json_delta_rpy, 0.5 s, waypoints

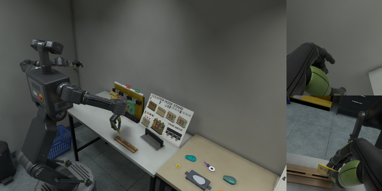R 323 -346 861, -7 -38 -92, -97 22 -2, 0, tips 15 39 124, 23 52 125, 6 51 125, -10 42 57, -22 42 51. L 474 327 1123, 50 7 -86, -86 -12 -50, 38, tips 15 -10 124, 15 -83 126, 6 -44 74, -10 -41 66, -21 -39 59. Base. Camera -525 -1249 1829, 69 55 -47, 64 -77 5

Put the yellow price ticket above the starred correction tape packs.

{"right": {"position": {"x": 32.2, "y": 53.5, "z": 57.7}, "rotation": {"roll": -0.4, "pitch": -3.3, "yaw": -31.5}, "thumb": {"thumb_x": 0.9, "thumb_y": 14.9, "thumb_z": -5.8}, "index": {"index_x": -1.7, "index_y": -8.1, "index_z": -3.2}, "middle": {"middle_x": -0.9, "middle_y": -8.2, "middle_z": -4.2}, "ring": {"ring_x": -0.1, "ring_y": 0.0, "ring_z": -0.1}, "little": {"little_x": 0.3, "little_y": 0.0, "little_z": -0.1}}, "left": {"position": {"x": 0.1, "y": -0.4, "z": 0.1}, "thumb": {"thumb_x": -0.1, "thumb_y": -0.1, "thumb_z": 0.0}, "index": {"index_x": 0.0, "index_y": 0.1, "index_z": 0.0}, "middle": {"middle_x": 0.0, "middle_y": -0.1, "middle_z": -0.2}, "ring": {"ring_x": 0.0, "ring_y": -0.1, "ring_z": -0.3}, "little": {"little_x": 0.6, "little_y": 0.0, "little_z": -0.8}}, "base": {"forward": -0.4, "left": 0.0, "turn_left": 0.0}}
